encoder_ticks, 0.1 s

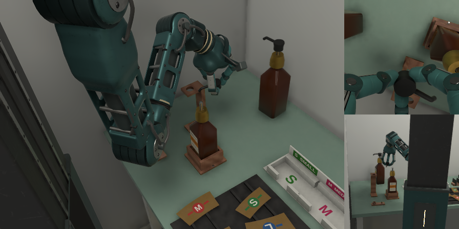R joints -58 0 123 -33 -84 -132, 331 275 244, 15 17 -97, -98 -6 -17, 16, tips 0 -13 150, 17 10 151, -14 8 151. Torso joints 838. Base. Camera 125 -483 872, 7 73 -68, 97 -19 -11
1390,2051,3451,1670,1089,545,16,0,-13,150,17,10,151,-14,8,151,838,0,0,2048

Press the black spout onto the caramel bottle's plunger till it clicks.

1384,2035,3535,1718,1016,423,24,1,13,134,-21,-11,118,23,-9,121,838,0,0,2048
